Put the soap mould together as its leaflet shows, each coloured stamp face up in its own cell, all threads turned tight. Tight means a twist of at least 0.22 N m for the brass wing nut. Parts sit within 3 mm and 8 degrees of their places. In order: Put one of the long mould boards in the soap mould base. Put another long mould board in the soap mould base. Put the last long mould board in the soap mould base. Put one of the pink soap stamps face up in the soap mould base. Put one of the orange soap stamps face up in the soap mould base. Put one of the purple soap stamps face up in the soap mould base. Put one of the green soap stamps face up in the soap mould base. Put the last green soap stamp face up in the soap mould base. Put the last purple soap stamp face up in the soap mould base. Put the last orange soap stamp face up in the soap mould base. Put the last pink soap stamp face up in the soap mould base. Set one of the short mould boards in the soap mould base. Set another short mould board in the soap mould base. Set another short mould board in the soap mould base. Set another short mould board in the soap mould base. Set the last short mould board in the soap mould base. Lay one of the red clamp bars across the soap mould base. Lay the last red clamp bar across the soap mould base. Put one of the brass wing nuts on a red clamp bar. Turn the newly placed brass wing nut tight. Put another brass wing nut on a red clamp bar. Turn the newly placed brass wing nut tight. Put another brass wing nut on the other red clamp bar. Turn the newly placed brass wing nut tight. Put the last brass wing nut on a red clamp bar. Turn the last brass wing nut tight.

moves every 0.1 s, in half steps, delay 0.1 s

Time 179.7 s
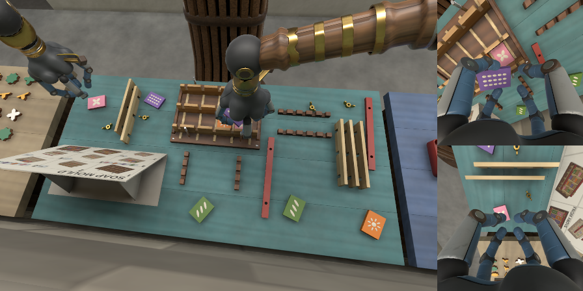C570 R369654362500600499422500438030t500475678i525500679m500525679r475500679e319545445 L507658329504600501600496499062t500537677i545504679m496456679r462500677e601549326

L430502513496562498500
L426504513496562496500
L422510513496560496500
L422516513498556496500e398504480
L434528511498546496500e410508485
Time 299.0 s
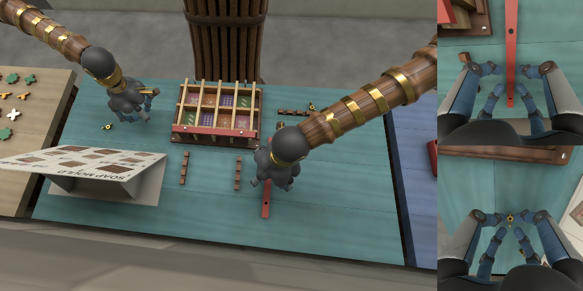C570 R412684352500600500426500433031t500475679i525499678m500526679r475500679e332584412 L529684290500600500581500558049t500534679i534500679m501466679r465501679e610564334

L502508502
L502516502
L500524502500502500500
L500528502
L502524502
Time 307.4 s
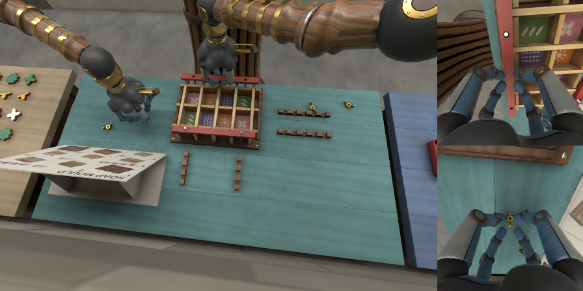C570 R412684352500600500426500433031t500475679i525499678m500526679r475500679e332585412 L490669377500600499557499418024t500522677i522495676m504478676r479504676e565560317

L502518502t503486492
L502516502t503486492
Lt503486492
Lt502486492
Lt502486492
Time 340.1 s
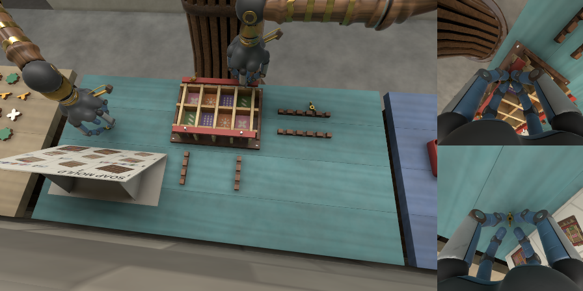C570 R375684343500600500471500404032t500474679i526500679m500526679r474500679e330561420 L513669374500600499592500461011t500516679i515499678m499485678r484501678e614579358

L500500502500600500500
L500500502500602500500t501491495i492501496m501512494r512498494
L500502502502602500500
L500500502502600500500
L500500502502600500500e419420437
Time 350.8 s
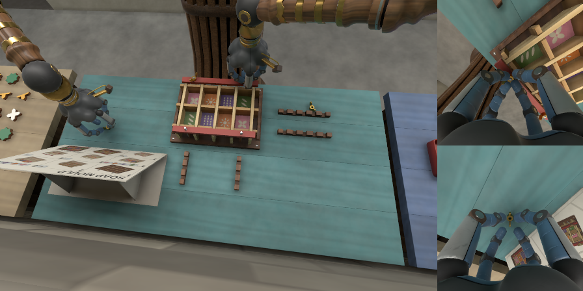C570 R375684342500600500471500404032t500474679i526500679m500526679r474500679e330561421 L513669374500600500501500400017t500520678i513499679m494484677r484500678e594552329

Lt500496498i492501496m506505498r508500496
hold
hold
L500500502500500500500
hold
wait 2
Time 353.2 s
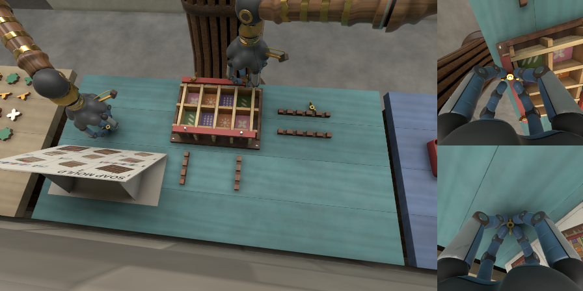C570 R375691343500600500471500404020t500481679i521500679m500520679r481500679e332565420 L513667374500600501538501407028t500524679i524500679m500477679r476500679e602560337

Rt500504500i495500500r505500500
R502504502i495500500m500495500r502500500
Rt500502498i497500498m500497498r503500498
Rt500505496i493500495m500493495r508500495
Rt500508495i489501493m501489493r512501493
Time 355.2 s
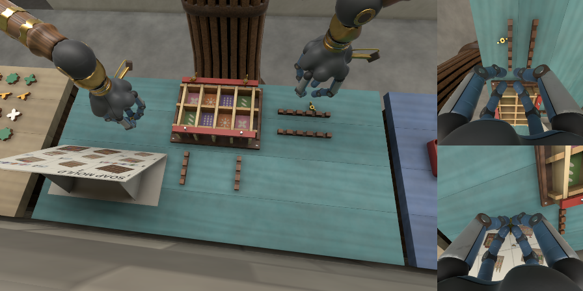C570 R417663335500600500539500408012t500485678i517500678m500516678r485500678e336550392 L564651349499600500563501423028t500524679i524500679m500477679r476500679e643517362

R626498482500452500500e578512397 L609502448498484498500e558518603
R622498484500458500500e581512407 L595506457500486500500e545530589
R614498484498466498500e583512419 L577508465500490500500e529532566
R594498485498474498500 L548508477e515528538
R570500489500482498500 L526508488498498498500e504514512
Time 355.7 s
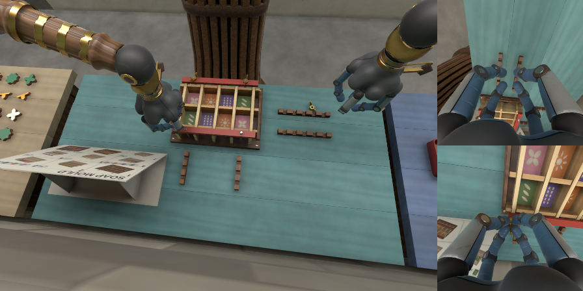C570 R451663330500600500572500431012t500485678i517500678m500516678r485500678e357553365 L590653336499600501573501431028t500524679i524500679m500477679r476500679e655518385

R538508495500490498500 L508504496e500506500
R514512500 Le498504496
R502508502
hold
hold
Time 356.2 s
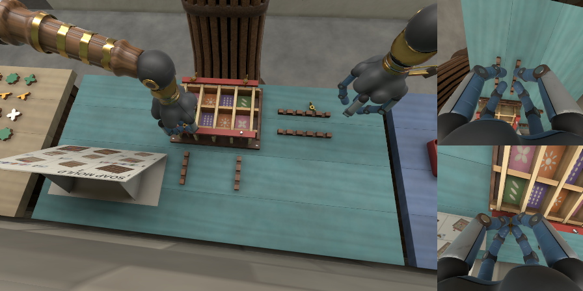C570 R458665329500600500577500436012t500485678i517500678m500516678r485500678e366555358 L592654335500600500573500432028t500524679i524500679m500477679r476500679e656519388

hold
hold
hold
R496498502 L496498502
R494500502 L492498502
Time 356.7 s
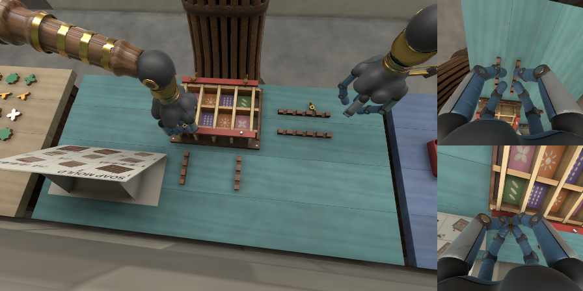C570 R459665328500600500577500436012t500485678i517500678m500516678r485500678e366555358 L592654335500600500573500432028t500524679i524500679m500477679r476500679e656519388

Ri489500494m500489494r509500496
hold
R498498502
hold
hold
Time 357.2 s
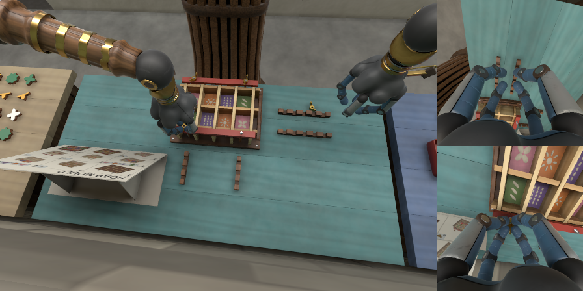C570 R458665328500600500577500436012t500485678i517500678m500516678r485500678e366555359 L591654335500600500573500432028t500524679i524500679m500477679r476500679e656520387

R498502504
R496506504
R496508502
R498508502
R500506502m501489494r510501494
R498504502
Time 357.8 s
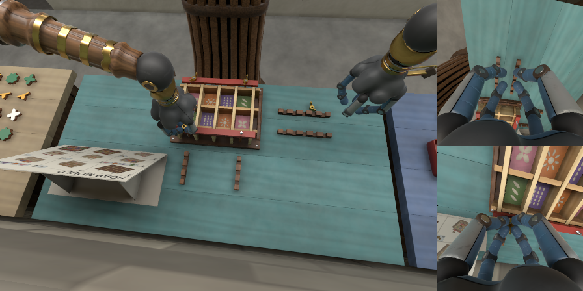C570 R458667329501600500577500436012t500485678i517500678m500516678r485500678e366556359 L591654335500600500573500432028t500524679i524500679m500477679r476500679e656520387

hold
hold
R498504502498500502500
R498508502498506502500
R500506504500542500500
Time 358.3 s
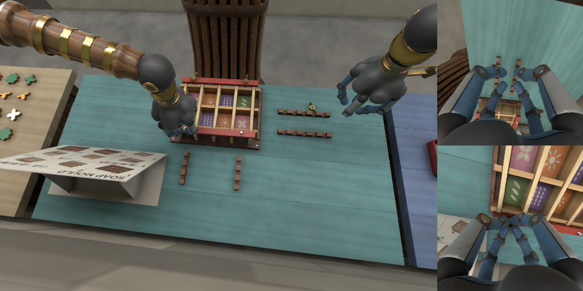C570 R458668328500600500577500436012t500485678i517500678m500516678r485500678e366557359 L591654335500600500573500432028t500524679i524500679m500477679r476500679e656520387

R498502502500582500500
R498502502498598500500i489502494m499489494r509499495e497562540
R498502502498602500500
R498502502500602498500e503564546
R498502502498602498500m497489494r509498495
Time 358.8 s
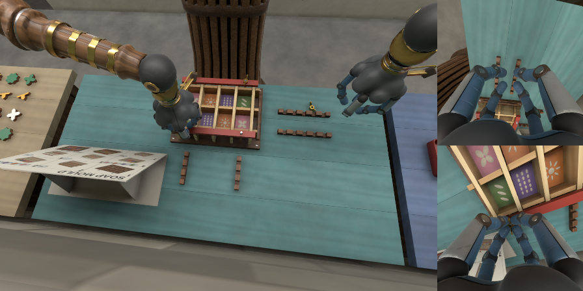C570 R458669329499600500516500401012t500485678i517499678m502516678r486501678e365570368 L591654335500600500573500432028t500524679i524500679m500477679r476500679e656520387

R498502502498602500500e513568548
R498502500500602500500
R498502500500602500500e525566552
R496502500498602500500
R496502500498602502500e535566553 L498498502
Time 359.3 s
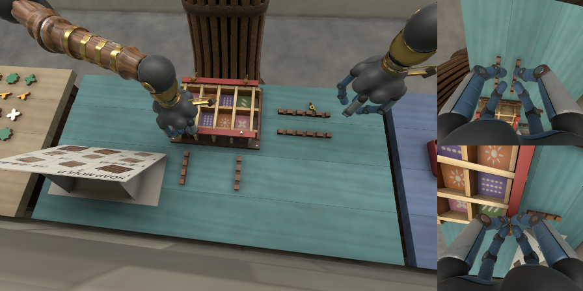C570 R458669329500600500427500431012t500485678i517499678m501516678r485500678e369589382 L592654335500600500573500432028t500524679i524500679m500477679r476500679e656520387

R496502500498596502500i489503494m497490495
R496502500498560502500e524536528
hold
hold
hold
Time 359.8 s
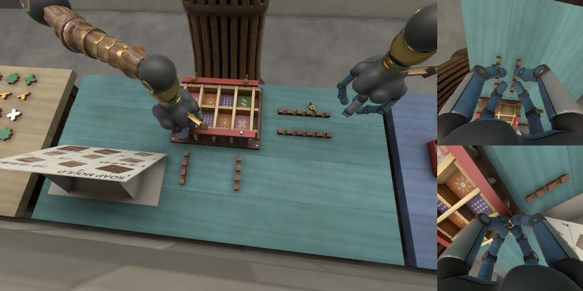C570 R458669329500600500401500490012t500484678i516499678m500516678r485499678e375601392 L592654335500600500573500432028t500524679i524500679m500477679r476500679e656520387

R498498502500500500500
hold
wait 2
R498498502
hold
hold
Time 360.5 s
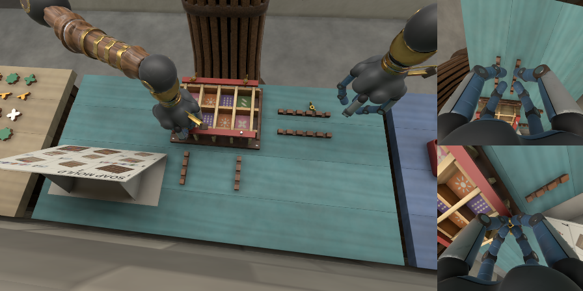C570 R458669329499600500401499490013t500484678i517499678m500517678r485500678e375601392 L592654335500600500573500432028t500524679i524500679m500477679r476500679e656520387

Ri490502495
hold
Rt500503498i495501498m499495498r505500498
Rt500499500i500500499m500501500r499500500
Ri501500500
Rt500498500i502500500m500502500r498500500
Rt500498500i502500500m500502500r498500500
Rt500497500i503500500m500503500r497500500
Rt500491500i509501500m500509500r490500500
Rt500486500i515501500m500514500r485500500
Rt500482501i519501501m500519501r481500501
Rt500487500i514500501
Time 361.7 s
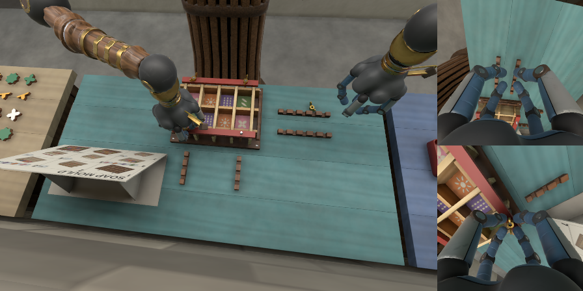C570 R458669329499600500401499490032t500474678i526500678m500525678r475500678e375601392 L591654335500600500573500432028t500524679i524500679m500477679r476500679e656520387

hold
Rt500497500r496500500
hold
hold
R488496492500490500500
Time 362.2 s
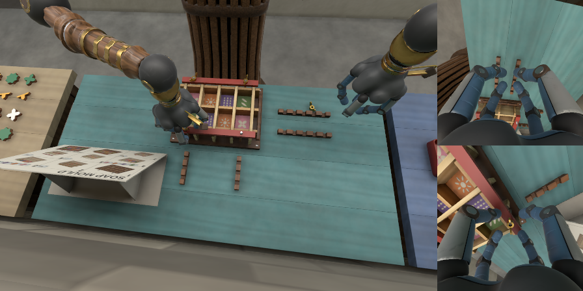C570 R458669329499600500401499490060t500460679i540500679m500540679r461500679e376601392 L591654335500600500573500432028t500524679i524500679m500477679r476500679e656520387

R472490474500476498500
R461490459500468498500
R459496453500466500500e475458464
R456500467500464500500t500502499
R448500489500464500500t500503499
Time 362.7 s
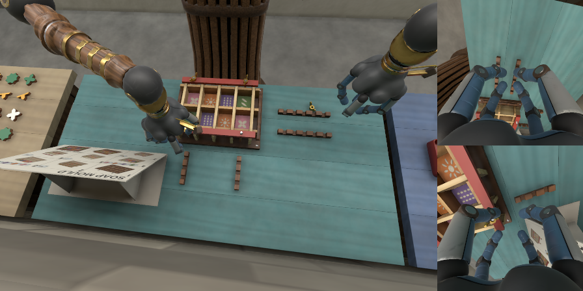C570 R450668319500600500407500464062t500458680i540500679m500540679r460500679e371594387 L592654335500600500573500432028t500524679i524500679m500477679r476500679e656520387

R456498517498466500500
R477498540498466500500t500504499
R507500546500464500500e482482500
R535500539502464500500e502486478
R554500517502464500500e523492460
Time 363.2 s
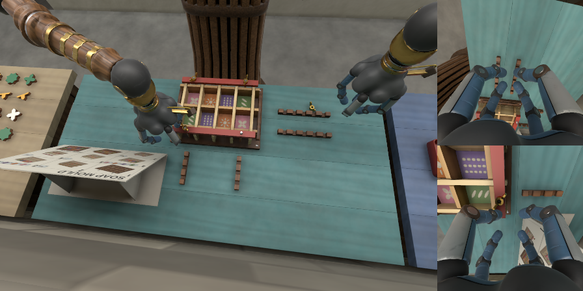C570 R445667326500600499424499435056t500464678i540500679m500540679r460500679e362587389 L591654335500600500573500432028t500524679i524500679m500477679r476500679e656520387

R564500491500464500500t500497501e537490443
R553500465500466500500t500496501e541482435
R535500447500466500500t500495501
R507498444500466498500
R477496450500466498500
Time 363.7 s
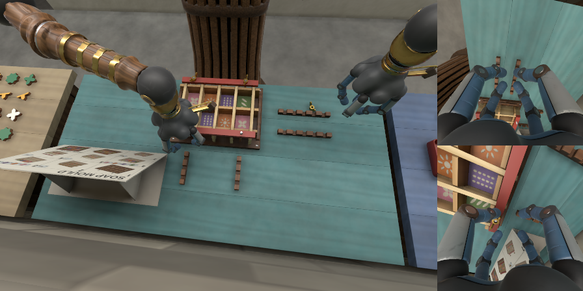C570 R459668318499600500451500413062t500458679i540500679m500540679r460500679e370583374 L592654334500600500573500432028t500524679i524500679m500477679r476500679e656520387

R460498473498466498500t500502500
R452498501498466500500t500504500e468470502
R464500529498464500500e466474509
R483500550500464500500t500502500e472482512
R513500556500466500500e492490500
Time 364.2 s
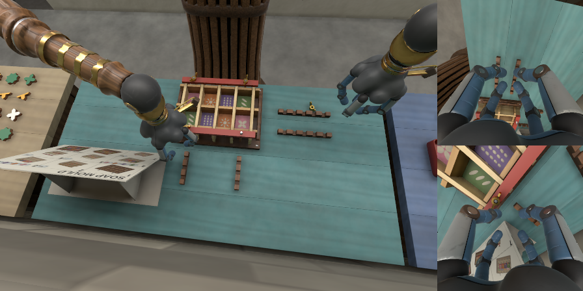C570 R451668317500600499483499401058t500462679i540500679m500540679r460500679e365575372 L591654335500600500573500432028t500524679i524500679m500477679r476500679e656520387

R541500545500466500500
R560500523502464500500t500497500
R566500497502464500500
R554500473500466500500t500497500
R533498458500466500500e541478453
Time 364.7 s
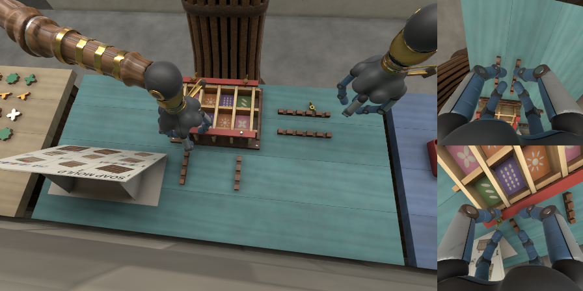C570 R464668322500600500518500402061t500459679i540500679m500540679r460500679e370573366 L592654335500600500573500432028t500524679i524500679m500477679r476500679e656520387

R503498454500466498500e519470466
R475498462498466498500t500503499
R458498487498466498500t500504499
R450498513500466500500t500504499
R463500541500464500500
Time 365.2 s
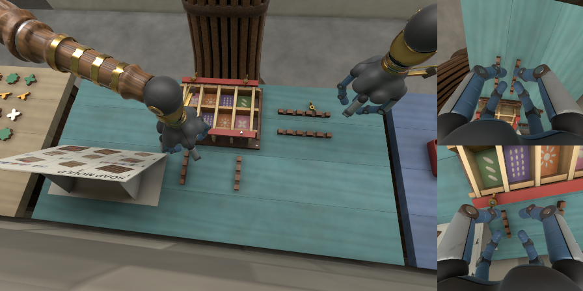C570 R461668314500600500549500413058t500462678i540500679m500540679r460500679e373566359 L592654335500600500573500432028t500524679i524500679m500477679r476500679e656520387

R485500560500464500500t500499501e476484508
R515500564500464500500t500497502e498488494
R543500553500466500500e524496480
R558500531500466500500t500497501e544498467
R560500505500466500500t500498500
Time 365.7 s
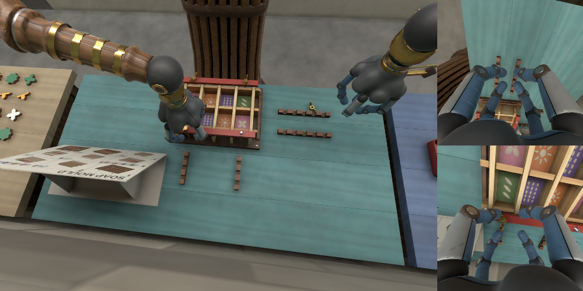C570 R464668328500600499576500435060t500460679i540500679m500540679r460500679e370563359 L591654335500600500573500432028t500524679i524500679m500477679r476500679e656520388

R546498479500466500500
R523498462500466500500t500502499
R493498462500464500500t500504499
R466498471500464498500t500504499
R448498493500466498500e470470504
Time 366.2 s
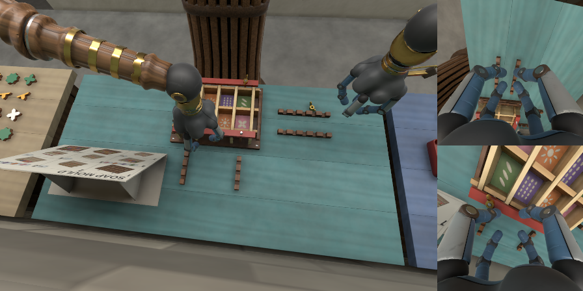C570 R471668321499600500594500465059t500461679i540500679m500540679r460500679e380559351 L592654335500600500573500432028t500524679i524500679m500477679r476500679e656520387

R442500525500466500500e462470511
R457500549498464500500e466478513
R481500566500464500500e478486508
R485500548500476500500t500497501e486490504
R472502506500490500500
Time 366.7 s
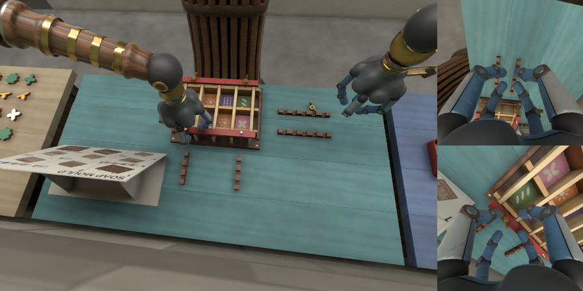C570 R462669330500600499600500498059t500461679i540500679m500540679r460500679e371552353 L591654335500600500573500432028t500524679i524500679m500477679r476500679e656520387

R472500484
R484500490
hold
hold
hold
hold
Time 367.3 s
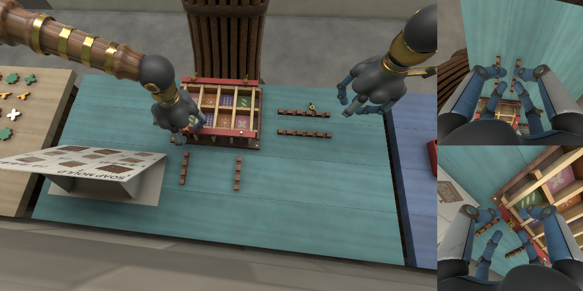C570 R457669328500600499600500500060t500460679i540500679m500540679r460500679e368550354 L591654334500600500573500432028t500524679i524500679m500477679r476500679e656520387

hold
R500498502
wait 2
R498498504t500501500m500499500r501500500
R498498504502496500500t500506500i495500500m500494500r505500500
R500498502502492500500
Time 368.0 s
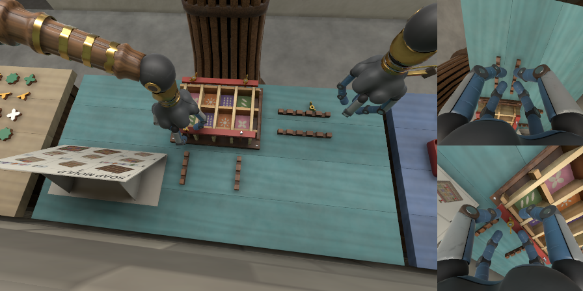C570 R458669329500600499600500500060t500460679i540500679m500540679r460500679e368550354 L591654335500600500573500432028t500524679i524500679m500477679r476500679e656520387

R500498502500492500500t500506500i495500500m500494500r505500500
Rt500506500i495500500m500494500r505500500
R498500502500500500500t500506500i495500500m500494500r505500500
Rt500506500i495500500m500494500r505500500
Rt500506500i495500500m500494500r505500500
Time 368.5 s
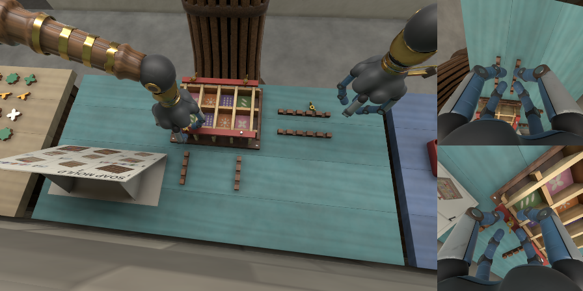C570 R458669329500600500600500504042t500470679i533500679m500531679r467500679e369550354 L592654335500600500573500432028t500524679i524500679m500477679r476500679e656520387

Rt500506500i495500500m500494500r505500500
Rt500506500i495500500m500494500r506500500
Rt500506500i495500500m500493500r506500500
Rt500506500i494500500m500493500r506500500
R498498504500506500500t500506500i494500500m500493499r506500500
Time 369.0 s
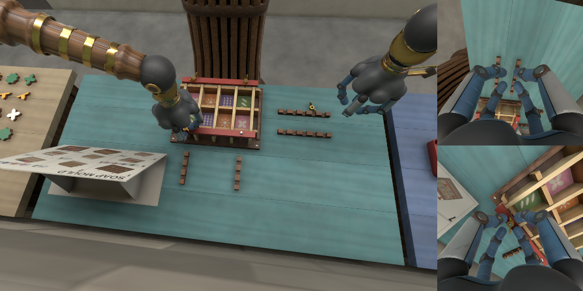C570 R458669329500600500600500504024t500479679i526500679m500523680r475500679e369550354 L592654335500600500573500432028t500524679i524500679m500477679r476500679e656520388

R498498504500540500500t500506500i494500500m500493499r506500500
R498498502500576500500t500506499i494500499m500493499r506500499e492542524
R498500502500590500500t500502499i494500500m499499500r506500500
R498500502498592500500i494500500m499499499r506500500
R498502504498592502500i495500500r506500500e497556534
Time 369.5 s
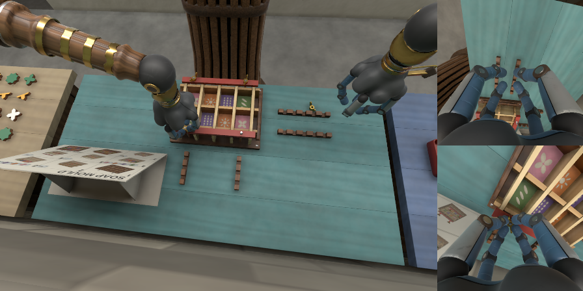C570 R458668329500600501591500458013t500484680i517500679m501516680r483500679e367557359 L591654335500600500573500432028t500524679i524500679m500477679r476500679e656520387

R498502504500592502500t500504498i498500498m498495498r502500498
R500500502500592500500t500507496i493500495m498489495r507500495e501556538
R498502502500592500500t500511494i487500492m498484491r512500492
R498500502498592500500t500513493i485501492m497482490r515500491
R498500502498594500500i487500493r513500493e511558542
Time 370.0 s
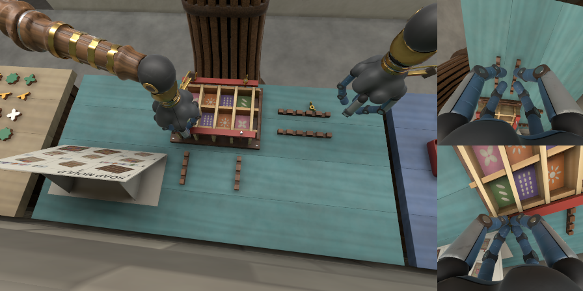C570 R458669329500600501524501403012t500484679i514500678m503516680r487500678e365573370 L591654335500600500573500432028t500524679i524500679m500477679r476500679e656520387

R500502502500594500500m497483490r510500494
R500502502500592502500i489500493
R500502502498592502500e525560544
R500502500498588502500
R500502500500554500500
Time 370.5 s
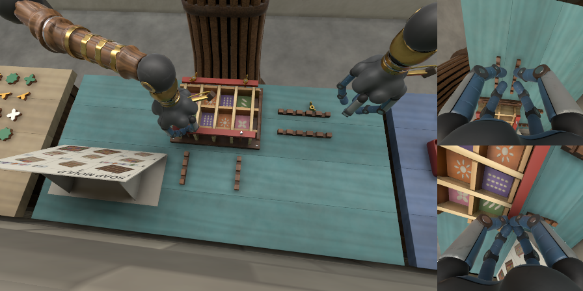C570 R458668329500600501439500421012t500484680i513499677m507515679r492501676e369590383 L591654335500600500573500432028t500524679i524500679m500477679r476500679e656520387

R500502498500520500500
hold
hold
R498500502500500500500
hold
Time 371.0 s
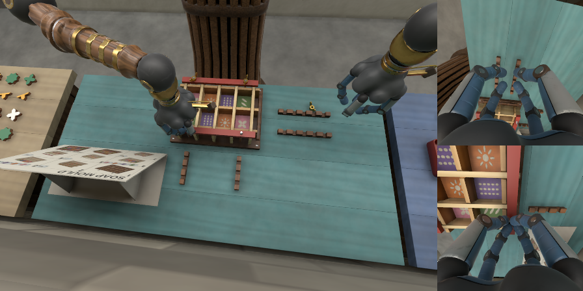C570 R458668329500600501422500437012t500484680i514498677m509515679r493501675e371594387 L591654335500600500573500432028t500524679i524500679m500477679r476500679e656520387

hold
hold
R498498502500500500500
hold
hold
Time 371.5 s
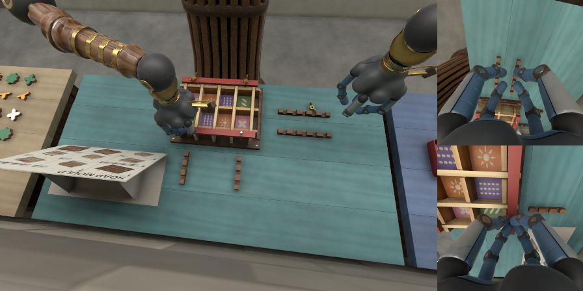C570 R458668329500600500424500436011t500484680i514499677m509515679r493501675e371594387 L592654335500600500573500432028t500524679i524500679m500477679r476500679e656520387

hold
R498498502500500500500i486501493m494483491 L496498504m500499500
R498500500500490500500t500510494i489501494m493486492r505499497 L490498512t500502500i502500500m500498500r498500500
R500502498500478502500t500502497i498501498m493496496r496499500 L484498524500502500500
R500502498500470502500t500494499i507501501m493507500r486499503 L473498540500504500500
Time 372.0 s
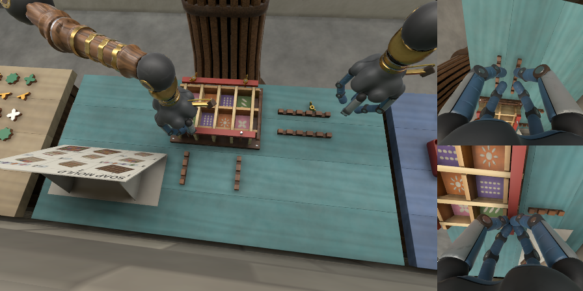C570 R458668329500600500428500430010t500484680i514499677m509514678r493501675e370593387 L590654336500600500573500431029t500525679i525500679m500476679r476500679e656520388

R500500498500468500500t500492499i510501502m493510501r484500504 L461500555500506500500
R498494500500470498500t500492500i513501504m495511502e492476478 L453502565500510500500
R498486502500474498500t500494500m494509501 L449508573500512500500
R496478504500486500500t500499500i503500500m498503500 L453528569500512500500
R492470506i499500500m499500500 L461550557500512500500
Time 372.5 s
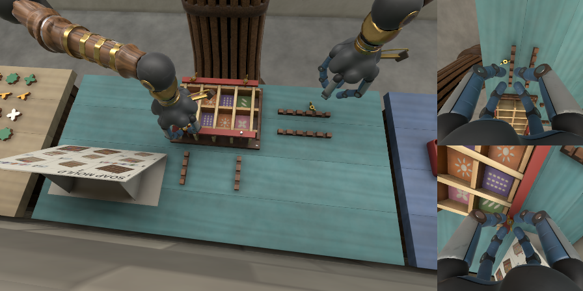C570 R458667329500600500450500413031t500475678i525500679m500525679r477500679e368588381 L579656352499600500567500426031t500526679i526500679m500475679r475500679e656525390

R478456510500502500500 L473572540500512500500
R458446517500506500500i499500500m501498500 L480584526500512500500e482578494
R428452525500510500500e443474539 L486576516500510498500e486584516
R407462535502512500500m500499500e429472561 L492560510500508498500e490572526
R393474544502512500500e427474579 L496542508
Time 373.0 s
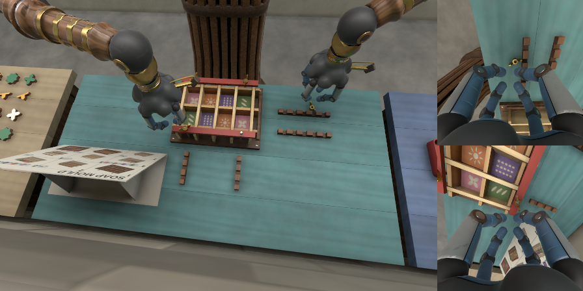C570 R446655333500600499446499416028t500476678i524500679m500524679r476500679e359583386 L573676360500600500558500419031t500526679i526500679m500475679r475500679e653545392

R387486546500514500500e429476591 L498528504500502500500
R383494544500516500500e433474597 L498514502
R385498544502516500500e441472599
R385500544502516502500e449468601 L500498500
R385500544502516502500e457466601
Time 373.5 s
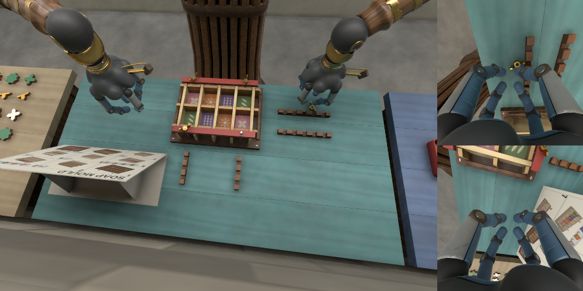C570 R414652345500600499435499424028t500476678i524500679m500524679r476500679e340575413 L573682361500600500557500418031t500526679i526500679m500475679r475500679e652551393

R387500546502516500500e463466601
R387500546500516500500e469462598
R391500542500514500500 L500498502
R397502540500510500500
R413504535500508502500
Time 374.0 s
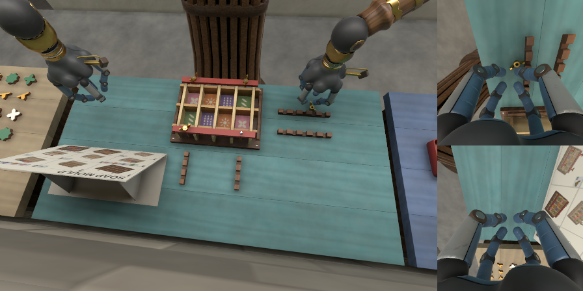C570 R383652357501600499424500435028t500476678i524500679m500524679r476500679e330565443 L573681361500600500557500418031t500526679i526500679m500475679r475500679e652551393

R432506527500506502500
R454508519
R474508510500502500500
R488504506
hold
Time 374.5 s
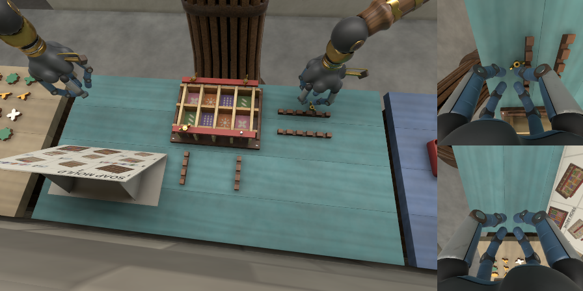C570 R369654362500600499422500438028t500476678i524500679m500524679r476500679e329561456 L573681361500600500557500418031t500526679i526500679m500475679r475500679e652551393

hold
hold
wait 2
R502498500 L504500502
hold
hold
